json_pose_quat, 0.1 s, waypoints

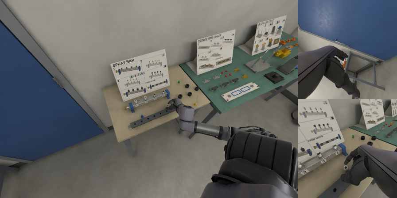R 355 -488 921, 57 16 -81, 9 -99 -12, 18, tips 15 23 125, 22 69 125, 5 44 74, -11 40 66, -27 38 60. L 503 376 929, 42 55 -72, -89 9 -45, 96, tips 15 12 123, 26 -105 124, 5 -106 125, -16 -106 122, -40 -102 103. Base. Head -53 56. Camera 203 -57 1655, 34 -44 -83, -80 -60 0
{"right": {"position": [0.355, -0.488, 0.921], "rotation": [0.073, -0.950, -0.026, -0.302], "gripper": 0.018, "thumb": [0.015, 0.023, 0.125], "index": [0.022, 0.069, 0.125], "middle": [0.005, 0.044, 0.074], "ring": [-0.011, 0.040, 0.066], "little": [-0.027, 0.038, 0.060]}, "left": {"position": [0.503, 0.376, 0.929], "rotation": [0.369, -0.674, 0.639, 0.039], "gripper": 0.096, "thumb": [0.015, 0.012, 0.123], "index": [0.026, -0.105, 0.124], "middle": [0.005, -0.106, 0.125], "ring": [-0.016, -0.106, 0.122], "little": [-0.040, -0.102, 0.103]}, "base": [0.000, 0.000, 0.000], "head": [-0.923, 0.979]}

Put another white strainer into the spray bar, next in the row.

{"right": {"position": [0.356, -0.489, 0.919], "gripper": 0.017, "thumb": [0.015, 0.023, 0.124], "index": [0.022, 0.070, 0.125], "middle": [0.005, 0.044, 0.073]}, "base": [0.000, 0.000, 0.001]}
